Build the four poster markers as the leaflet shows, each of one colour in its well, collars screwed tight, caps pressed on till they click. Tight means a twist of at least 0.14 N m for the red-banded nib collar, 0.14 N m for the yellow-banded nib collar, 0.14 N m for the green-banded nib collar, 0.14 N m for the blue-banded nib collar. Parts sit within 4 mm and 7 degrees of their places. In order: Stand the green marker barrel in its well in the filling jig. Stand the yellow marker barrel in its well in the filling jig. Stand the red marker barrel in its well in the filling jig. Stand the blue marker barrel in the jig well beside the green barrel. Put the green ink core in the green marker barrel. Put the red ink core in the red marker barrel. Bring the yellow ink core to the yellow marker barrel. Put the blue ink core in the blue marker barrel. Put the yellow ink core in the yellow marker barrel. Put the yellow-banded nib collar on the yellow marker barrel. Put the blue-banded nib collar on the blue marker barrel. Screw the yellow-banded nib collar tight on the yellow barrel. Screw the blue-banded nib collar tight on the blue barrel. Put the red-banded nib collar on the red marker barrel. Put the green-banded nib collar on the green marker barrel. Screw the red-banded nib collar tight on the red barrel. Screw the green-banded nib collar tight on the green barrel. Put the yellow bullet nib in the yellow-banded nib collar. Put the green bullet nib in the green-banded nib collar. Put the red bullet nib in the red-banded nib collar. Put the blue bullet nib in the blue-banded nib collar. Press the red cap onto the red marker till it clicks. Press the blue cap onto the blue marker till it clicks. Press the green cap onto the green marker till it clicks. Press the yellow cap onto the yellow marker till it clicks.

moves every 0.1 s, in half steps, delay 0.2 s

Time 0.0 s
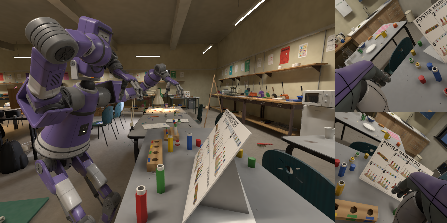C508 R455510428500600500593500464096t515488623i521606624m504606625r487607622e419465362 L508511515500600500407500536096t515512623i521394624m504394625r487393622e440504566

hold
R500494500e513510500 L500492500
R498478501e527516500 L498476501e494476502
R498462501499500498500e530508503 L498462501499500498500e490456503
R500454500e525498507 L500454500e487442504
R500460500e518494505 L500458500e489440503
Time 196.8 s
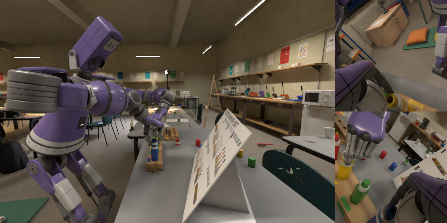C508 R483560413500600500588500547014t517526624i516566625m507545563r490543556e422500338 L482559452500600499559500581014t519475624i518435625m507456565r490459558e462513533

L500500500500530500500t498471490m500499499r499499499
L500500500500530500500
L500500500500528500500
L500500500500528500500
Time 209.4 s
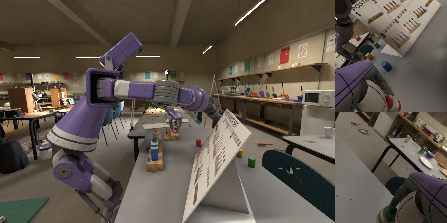C508 R571565459501600500593499536015t515525624i515565625m506544567r490540558e497503396 L509564488500600500427500569013t515473624i515435625m507456566r490459559e449502565

R401452541499458502500 L475454570
R403460540501460503500m500501499r500501499 L482470551501504503500
R421476531501470503500e491486487 L492488527
R445488523501480503500 L498496508
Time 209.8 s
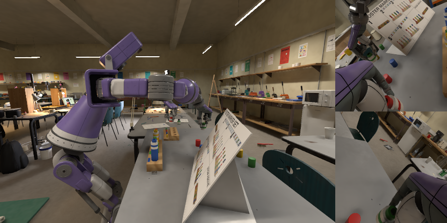C508 R550553468501600500578499563015t515525624i515565625m506544564r490542557e493498388 L503551505501600499430501572013t515473624i516435625m507455563r490458556e437495578

R472496513 L501500503
hold
hold
hold
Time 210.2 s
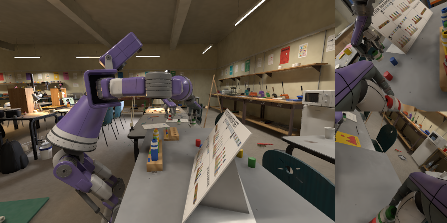C508 R537549473500600500566499575015t515525624i515565625m506545563r490542556e491497386 L502549508500600500431500573013t515473624i516434625m507455563r490458556e435495580

B500501497
B499505488
B497510474
R497498501 B496515460
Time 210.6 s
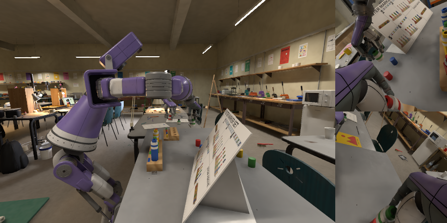C508 R537549473500600501567500574015t515525624i515565625m506545563r490542556e491497386 L502549508500600500431500573013t515473624i516434625m507455563r490458556e435495580

B495520449
B495524440
B495526432
B495528428
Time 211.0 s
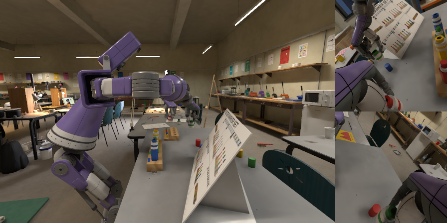C508 R533549462500600501574500567015t515525624i515565625m506545563r490542556e478497380 L502549501499600500440500580013t515473624i516434625m507455563r490458556e443495579

B494529425
B494529425
B494528427
B495525435
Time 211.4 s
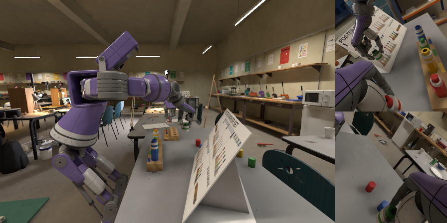C508 R522549442500600501587500549015t515525624i515565625m506545563r490542556e450497374 L500549487499600500458500591013t515473624i516434625m507455563r490458556e459495576

B496522442
Lt503483495r500499500 B496519451
B497514463
B498509476
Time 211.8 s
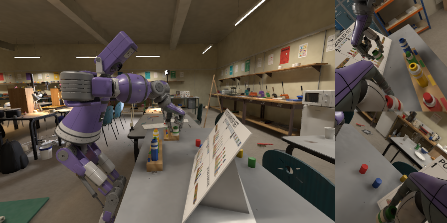C508 R507549426500600501595500531015t515525624i515565625m506545563r490542556e424497374 L495549474500600500477500597013t515473624i516434625m507455563r490458556e473495569

B499504490
hold
hold
hold
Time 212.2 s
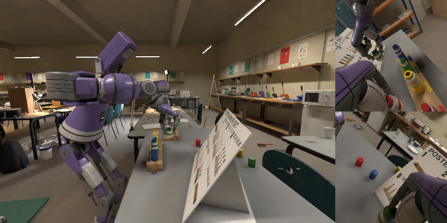C508 R501549421500600501597500523015t515525624i515565625m506545563r490542556e413497375 L492549469500600500485500599013t516473624i516434625m507455563r490457556e478495566

hold
R474490516500490500500 L483492505
R447482535500480500500 L463486510
R421482552498468500500 L445488513
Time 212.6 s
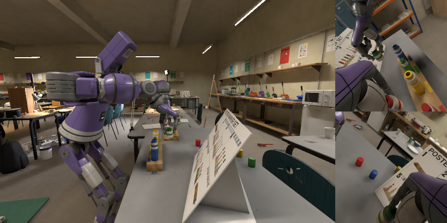C508 R501549421500600501597500523015t515525624i515565625m506545563r490542556e414497375 L492549469500600500485500599013t516473624i516434625m507455563r490457556e478495566

R414492557498464500500 L441502514
R438518541500472500500 L461520510500500500500
R474538516500486502500 L488530504
R493532505 L500522500
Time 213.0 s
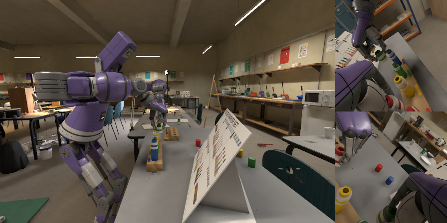C508 R486546431501600499590500543015t515525624i515565625m506545563r490542556e406497373 L482547472500600500485500599013t516473624i516434625m507455563r490457556e476493570

hold
hold
hold
R500506498502500500500 L496506499499500496500
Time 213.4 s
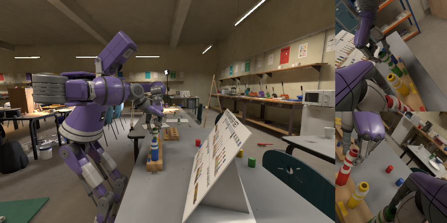C508 R483551433500600499587500548015t515525624i515565625m506545563r490542556e405498372 L481552472500600500485500599013t516473624i516434625m507455563r490457556e476495571

R502512498 L492510499499500494500e500498500
R502514500 L492514501497500494500e498500502
R500516500 L494516501
R500518500 L496518501500500498500
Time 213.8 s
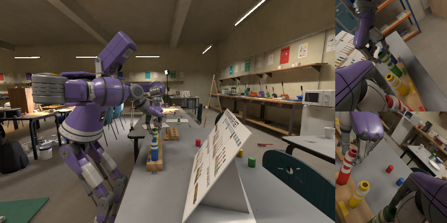C508 R483553433500600500587500548015t515525624i515565625m506545563r490542556e405499372 L480553472502600500485501599013t516473624i516434625m507455563r490457556e476495571

R500518500 L498518500
R500514500 L500514500
R500510500 L500512500
R500506500
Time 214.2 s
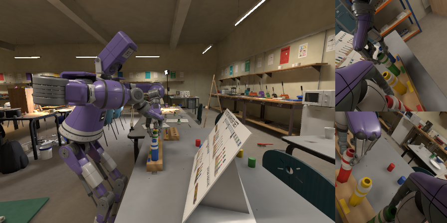C508 R483556433500600500587500548015t515525624i515565625m506545563r490542556e405500372 L479556472504600499485502599013t516473624i516434625m507455563r490457556e476497571

hold
R500506498500500502500
hold
hold
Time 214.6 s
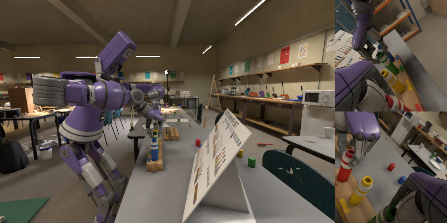C508 R483557433500600501587499548015t515524624i515565625m506545563r490542556e405500372 L479558472504600499485502599013t516473624i516434625m507455563r490457556e476498571

R500504500500488500500
R500504500500476500500
R498504500500472502500 Lt500483495
R500502502500472500500e506494501
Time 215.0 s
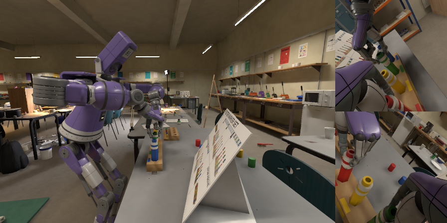C508 R483557433500600501586499551016t515524624i515564625m506545563r490542556e405500372 L479558472504600499485502599013t516473624i516434625m507455563r490457556e476498571

R500500502500472500500
R500498500500474500500
R500500500500484500500
hold
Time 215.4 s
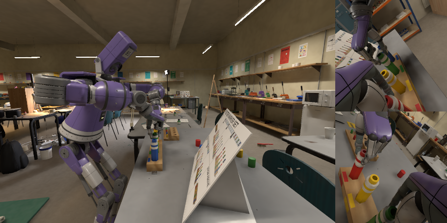C508 R483558433500600501573500568016t515524624i515565625m506545563r490542556e406500373 L479558472504600499485502599013t515473624i516434625m507455563r490457556e476498571

hold
R500500500500528502500 L500502502502530500500e502482498
R500502498498556502500 L503502504504560501500
R500502498498568500500 L505498503502574502500t502483496
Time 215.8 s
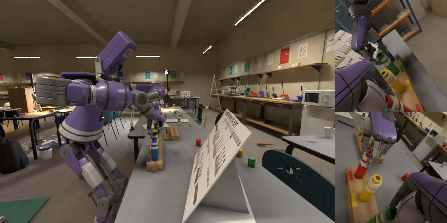C508 R483558433500600501568500573016t515524624i515565625m506545563r490542556e407500373 L479558472504600499485502599013t515473624i516434625m507455563r490457556e476498571

R500502500500572500500 L502498502503580504500e510522472
R502500500500576500500 L503502504503584504500
R502500500500580500500e536502510 L504502501503588504500
R502500498498586498500 L504502501503594504500
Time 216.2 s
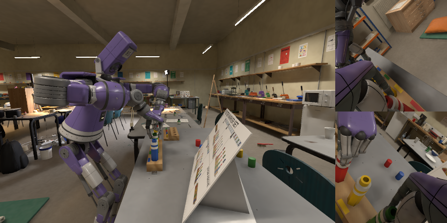C508 R483558433499600500594501534016t515524624i515565625m506545563r490542556e406500373 L480558473503600500535499594013t515473624i516434625m507455563r490457556e478499567

R500500498498588500500 L504500501500596502500e512510415
R500500500500578500500 L504500501500594500500
R500500500500548500500 L506500501502596498500
R500500500498518500500 L504500499502588498500e500494413
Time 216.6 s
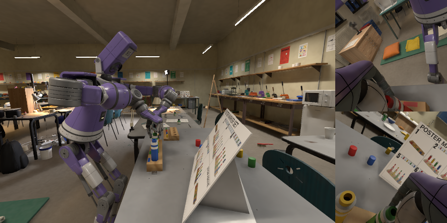C508 R483558432499600500596501474016t514524624i515565625m506545563r490542556e416501376 L480558474500600499586501551013t516473625i515434625m507455563r490457556e480504552

L502500498502554498500
L502500500
hold
hold
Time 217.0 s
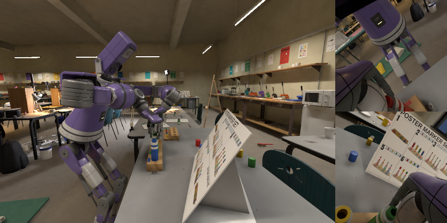C508 R483558432500600500588500453016t514524624i515564625m506545563r490542556e422502379 L481558474499600499600501495013t516473625i515434625m507455563r490457556e481504536

Rt503518495i503483495r500501500
Rt502513497i502488497 Lt501488497i502513497
Rt500504499i500496499r499500500 Lt500497499i500504499
R500500500500488500500t500499500i499500500r500499500 L500500500500490500500t500501500i500499500
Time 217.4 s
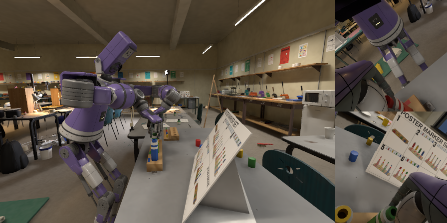C508 R483558432500600500588500453016t515524624i515565625m506545563r490543556e422502379 L481558474500600500600500494013t516473625i515434625m507455563r490457556e481503536

R500500498500450500500t500499500i500501500e454486479 L500500500500452500500t500501500i500499500
R498500498500414502500t500498500i500502500 L500500500500416500500t500501500i500498500
R498500500502402500500t499498500i500502500 L500500500500404500500t500502500i500498500e498498587
R498500500502402500500t500495500i500507500m500500502r500499502 L500500498500404500500t500506500i500494500m500501502r500501502
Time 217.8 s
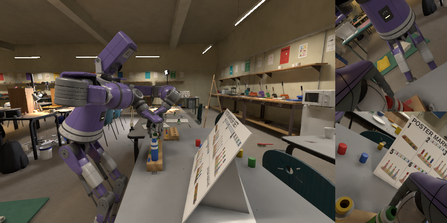C508 R483558432499600500597501477019t515522624i515567626m506545563r490542556e418501377 L481558474500600500598500518016t516475625i515432626m507455563r490457556e481504540

R500500498502410500500t500497500i500507499m500499506r500499505e464490490 L500500498498410500500i500494500m500501506r500501505
R502500498502414500500t501499500i501504499m500500506r500498506 L500500500498416500500m500502507r500501505
R502500500502418500500i500501500m500500506r500499506 L500498500498420500500i500499500m499501507r500501505e487472559
R500500500502422500500m500499505r500500505 L500500500498424500500i500501500m499500505r500501505e489458544
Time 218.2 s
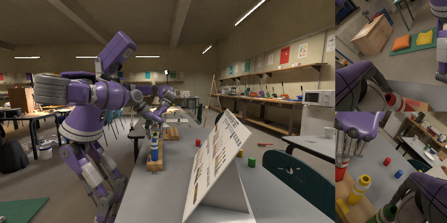C508 R482558432499600499589502546025t514519624i515574625m506544567r490541559e406499373 L481558473501600501564499577024t516480625i515426626m507456567r490458559e480503558

R502498500502424500500t500501500m500499504 L500500500498426500500r500501504e489444532
R500500500502424500500m500500502 L500500500498426500500m500499502r500501503
R500500502502426500500m500500501r500500501 L498498500498428500500e492470515
R500500502502430500500m500500501 L496500499500432502500e498520512
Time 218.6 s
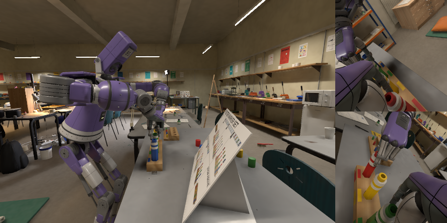C508 R483558432499600500549501587024t515519624i515574625m506544573r490540565e409499374 L481558473501600501512499599024t516481625i515426626m506457573r490459565e477494567

R500500500500426500500 L498500498500428502500e501562508
R500502500498412500500e571502535 L502500498500414500500e506572489
R500500500500396500500 L504500497500398498500
R500500500500392500500 L504498497500394498500
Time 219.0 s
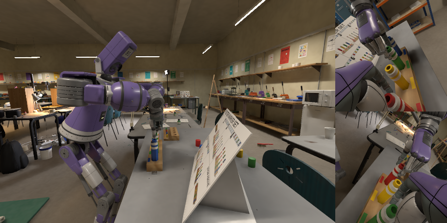C508 R482558432500600500495500600024t515520624i515574625m506544574r490540566e420501377 L480559473499600501459499591025t516481625i515426626m506456574r490460566e477496570

R500502500498388500500t500503500i500496500e583492561 L501498496500390498500t500496500i500504500
R502502500498392500500t500504500i500495500 L499500496500394498500t500494500i500506500
R502498500498400500500t500504500i500495500e558486553 L498502498502402498500t499494500i499506500e509508397
R500500500498440500500t500504500i500494500 L498502500502440500500t499495500i499506500e505486434
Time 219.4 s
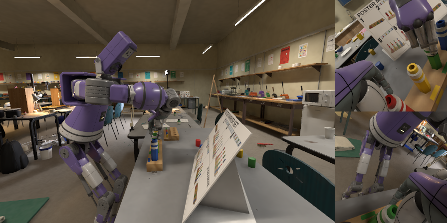C508 R482558433500600501424499565022t515521624i515572626m506544574r490540566e437501388 L481558472500600499407500536021t516479625i515428626m506456574r490460566e480505557

Rt500504500i500494500 Lt499500500i500507500
Rt500504500i500499500 Lt501495499i501506499
R500502500498510498500t500504499i501494498 L500500500502510500500t502488497i502511497m500500497r500500497
R500502500498550498500t501510497i502488496m500500497r500500497 L500500500502548500500t502480494i502516494e499482543
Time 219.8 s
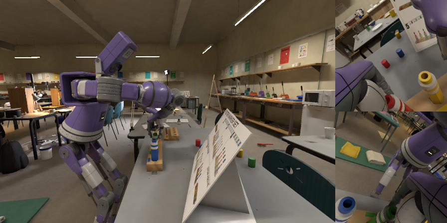C508 R482558433499600501406499534016t515525624i515568626m506544574r490540566e444500395 L481558472500600499400500500017t514476625i515433626m506456574r490460566e481505544

R500500498500588500500t502516496i503482495 L500500500502586500500m500500497r500500497
R500500498500606500500t502517496m500500497r500500497 L500500502500604500500t502481495i503518495m500500497r500500497
R500500500500610500500m500500497r500500497e425500441 L500500502500608500500t501482495m500500497
R500500500500606500500m500500497 L500500502500604500500t500482495m500500497r500500497
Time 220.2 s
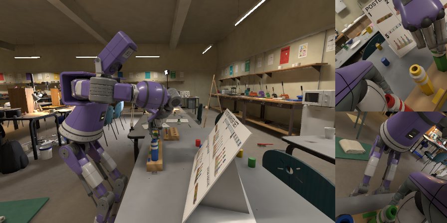C508 R482558432500600500430500571015t514525624i516566625m506544571r490540563e439500390 L481558472500600500409500542014t516474624i515433625m506456571r490460563e480502552

R500500498502600500500m500500497r500500497 L500500500500598502500i502519494m500500497r500499497
R500500498502590500500e422492460 L502500500498588502500
R500500498502584500500t503516496m500500497r500501497 L504500499498582500500m500500497r500499497
R500500498502582498500 L504500501498578500500
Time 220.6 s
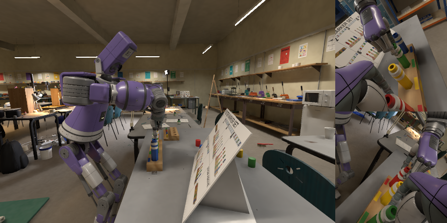C508 R482558433499600499498501600014t514526624i516566625m507544568r490540560e423500379 L480559473500600502463499593014t517474624i515434626m506456567r490459559e477499568

R500500498500582498500m500500497r500501498 L504500499498578500500t499482495m500500497r500499498
R500500500500580500500e457486487 L502500498498578502500e508520474
R500502500500580500500m500501498r500501499 L502500498500578502500
R500500500500580500500 L502500498500580500500
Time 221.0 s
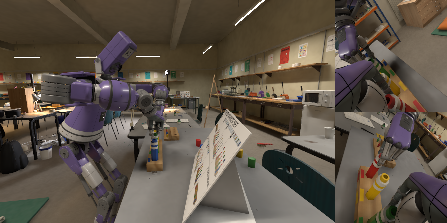C508 R482558432499600499556501583014t515526624i516566625m507544564r490542557e410498374 L481559473501600500520500598014t517474624i515434626m506456563r490458556e477498568

R498500500500578500500e489514498 L500500498500578500500
R498502500500584500500e504530501 L500500498500582502500
R500500500500592498500 L500500498500590500500
R502500500500600498500 L500500500500598500500e507502408
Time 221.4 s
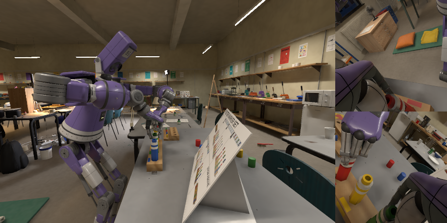C508 R482558432498600500593502537015t515526624i516566625m507545563r490542556e406498373 L481558473501600500571500570014t517474624i515434626m506456563r490458556e479503559

R502500500500606500500t504516495i501484495r500501499e580522531 L500500500502604500500
R502500502498588500500 L500500498502586500500
R500500502498546498500 L500500498502544500500
R500498500498514500500 L500498498502514500500t498482495m500499500r500499500
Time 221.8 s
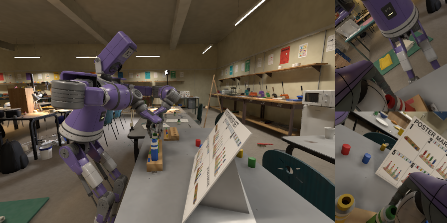C508 R482559432499600501594501465015t516526624i515566625m507545563r490543556e416503376 L481559473500600499600500506014t516474624i515434626m506456563r490458556e481505540

Lt498484496i503516495
R500500500 Lt497490498i502511497
Rt501516496 L500500500t498491498i502509498
Rt500513497i502487497 Lt498493498i501508498
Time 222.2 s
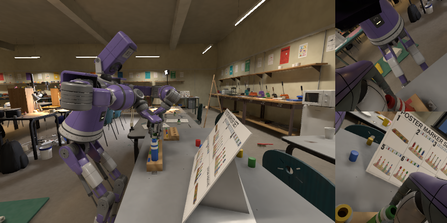C508 R482558432500600500588500453015t517526624i515566625m507545563r490543556e421505379 L481558472500600500600500494015t516474624i515434626m506455563r490457556e480504534

Rt500505499i501495499 Lt500497499i500503499
R500500500500494500500t500499500i500501500 L500500500500494500500t501500500i499500500
R500500500500458500500i500501500 L500500500500460500500t501501500i500499500
R500500500500418500500t500498500i500501500 L500500500500420500500t500501500i500498500e504500574
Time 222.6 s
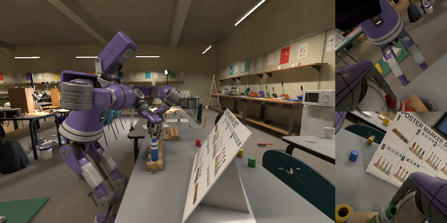C508 R482558432500600500589501454016t517525624i515567625m507545563r490543556e422505379 L481558472500600500600500495016t515475624i515433625m506455563r490457556e480504534

R498500498500400500500t500498500i500502500 L500500500498402500500t500502500i500498500
R498500498502400500500t500496500i500504500e438478480 L500498502498402500500t500504500i500495500m500500501r500501501e495494594
R500500500502408500500i500504500 L500500502498410500500m500501505r500502505
R502498498502416500500t500499500m500500501 L500500500498418500500m500500506r500501505
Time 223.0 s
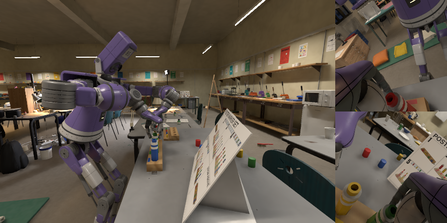C508 R482559432498600499599502511020t517523624i515570626m507545563r490543556e410503374 L481559472501600500587499550020t515477624i515430626m506455563r490457556e481505547

R502500498502420500500t499500500m500499505r500498504 L500498500498422500500m500500506r500501505e488476561
R502500500502420500500t499500500m500498507r500497506 L500498500498422500500m500500506r500501505
R502500500502422500500m500499507r500498507 L500500500498424500500m500501505r500501504e490448536
R500500500502424500500t499499500m500500506r500499506 L500502500498428500500r500501503
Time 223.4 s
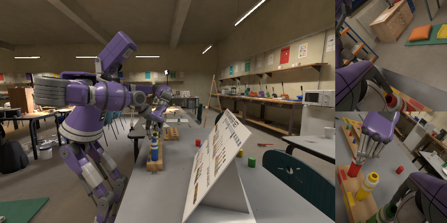C508 R482559432499600499574501568023t516521624i515573626m507544566r490542558e406500373 L481558472501600501541499591024t515480624i515426626m506456570r490459562e479501563

R500498502502424500500 L500498500498428500500e493462517
R500500502502428500500r500500502 L496500501500430502500r500500501e496512515
R500500500500424500500r500500501 L498500500500426502500e499556508
R502500500500412500500m500500501r500500501 L502500500500412500500e503574493
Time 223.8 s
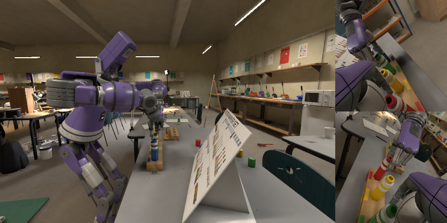C508 R482558432499600500526500597024t516520624i515573626m507543573r490540565e413502375 L481558472501600500489500599024t515480624i515426626m506457574r490460566e477492568

R500500500500398500500 L504500499500400498500
R500502500500390500500e584498553 L502500498500392498500
R500502500498392500500t499502500i500496500e581486558 L502500498500392498500t500497500i500504500
R502500500498392500500t499504500i500494500 L500500500500392500500t500495500i500506500
